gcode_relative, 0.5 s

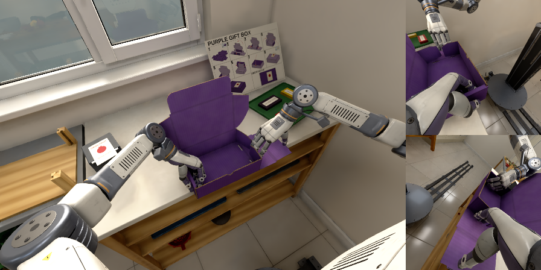R 464 -200 878, 0 -5 -100, 3 100 -5, 96, tips 15 -12 123, 21 106 124, 4 106 125, -12 107 122, -27 104 102. L 462 122 876, -48 17 -86, 15 98 11, 4, tips 18 -38 123, 24 -57 125, 4 -57 124, -12 -56 119, -27 -58 109. Base. Camera 157 180 1440, 65 -24 -72, -43 -90 -9

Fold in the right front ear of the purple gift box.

T1 G91 G1 X-7.0 Y60.8 Z-0.4
T1 M100 (little) -1.3 0.6 0.7
T2 G91 G1 X0.0 Y0.0 Z0.0 A0.0 B0.0 C0.0 S0.0
